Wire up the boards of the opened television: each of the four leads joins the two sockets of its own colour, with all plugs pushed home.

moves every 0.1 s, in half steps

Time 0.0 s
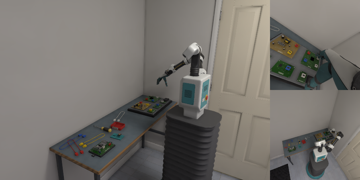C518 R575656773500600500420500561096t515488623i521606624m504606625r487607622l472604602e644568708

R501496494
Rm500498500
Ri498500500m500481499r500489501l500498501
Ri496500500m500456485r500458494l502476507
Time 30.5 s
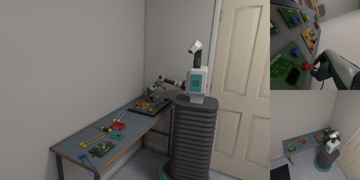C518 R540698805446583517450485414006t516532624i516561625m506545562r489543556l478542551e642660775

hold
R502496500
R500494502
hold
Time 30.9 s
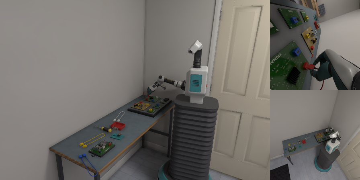C518 R540697805446583517450485414006t516532624i516561625m506545562r489543556l478542551e642659775

hold
hold
R494502493501500504500t501514496i502487496
R488506491504502507500t501513496
R483508489504502507500
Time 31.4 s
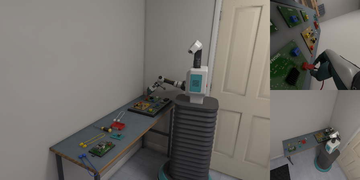C518 R539698805445582517450485415006t516532624i516562625m506545562r489543556l478542551e642660774

R483506489
R484506493
R485506497500500502500
R488504501
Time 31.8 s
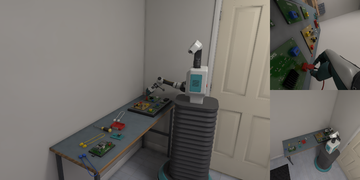C518 R536700804443580519450484415006t516532624i516562625m506545562r489543556l478542551e639662772

R495502503
R503500505t501512497i502488496
R506500507502500500500
R506500501511502502500t501514496i502486495
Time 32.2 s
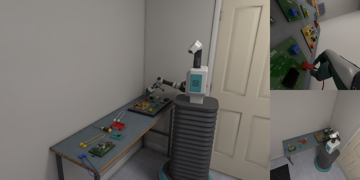C518 R535701805442579519450484415006t517532624i516562625m506545562r489543556l478542551e637662772

R506502492518502506500t500513496
R507502486523500509500t500516495i503482494
R505502487523500509500t501519493i504480492
R504502491515500505500t501522492i504477491
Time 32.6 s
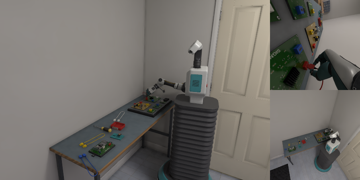C518 R536701804438573530450493413006t517533624i516562625m506545562r489543556l478542551e643664771

R503502493t502524490i504475489
R500500498493502487500t503527489i505472487
R498498498484504477500
R498496498481504470500t503526489
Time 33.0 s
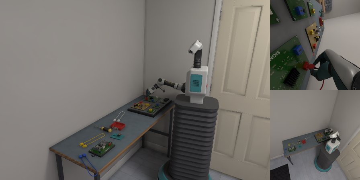C518 R536701804444577529449495414005t516533624i515562625m506545562r489543556l478542551e641665770

R498498498480502468500
R498498498478502468500
R498498498478500468500
R500500498478500468500
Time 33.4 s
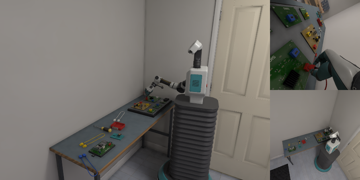C518 R536701804462591518447494416005t515533624i515562625m506545562r489543556l478542551e628663770

R498500498480498466500
R496498501480498466500
R496498499481498470500
R499500496487498480500
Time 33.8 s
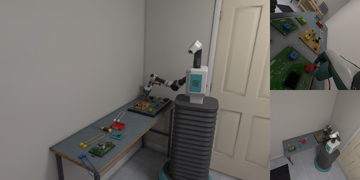C518 R535701804482598504446494416005t515533624i515562625m506545562r489543556l478542551e611656769

R503500495
R505500495499500496500
hold
hold
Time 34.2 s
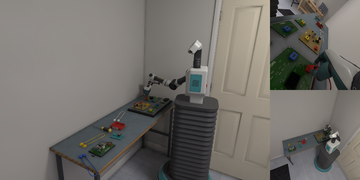C518 R535701804486599502446494416005t514533624i515562625m506545562r489543556l478542551e608655769

Rt506527489i505473488
R505502495504500501500t507533484i507467483
R506506492511500504500t507534483i507466482
R506510490511500504500t507535483i507465481
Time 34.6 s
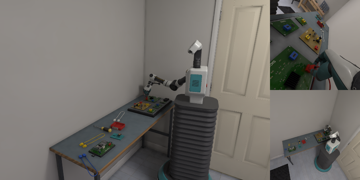C518 R536701804484598507446497416005t515534624i515562625m506545562r489543556l478542551e610656769

R506512492t507534483
R505524495
R503542497
R502544500t504536482i507464481
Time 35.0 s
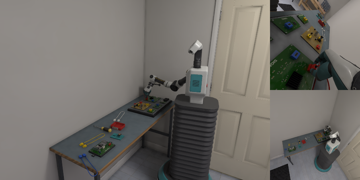C518 R536705803483598508446498416005t517534624i516561625m506545561r489543556l478542551e611658768

R504532499
R503528497500500498500
R503528497
hold
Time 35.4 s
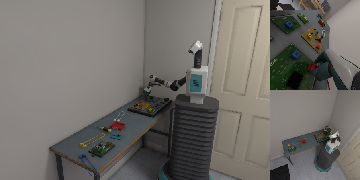C518 R536705803482598508447497415005t516534623i516562625m506545561r489543556l478542551e611658768

R503526497t504535483m500500502
R502512498500500500500t502525489i505474488m500499503r500499502l500499501
R502500498t500505498i501493498m500499507r501497506l501498506
R500498498t499490501i500508501m500500508r501498509l501498505
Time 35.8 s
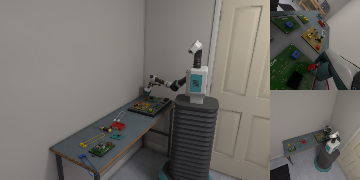C518 R536704803482598507447497415006t516533624i515563625m506544564r490541560l478540554e612658768

R500494498t499488501i500510501m500500511r500499507l501499507
R502478498t498487501i499511500m500500510r500500504
R503458495t499494500i499505500m500500508r500500502l500500502
R503438495t500499500i500501500m500501506l500500501
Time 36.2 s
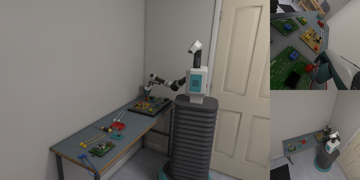C518 R536699804483598508447497416023t515521624i515574625m506543575r490541565l479539559e612658769

R501428496i500498500m500500501
R502432498m500500499
R502444498
R502466498
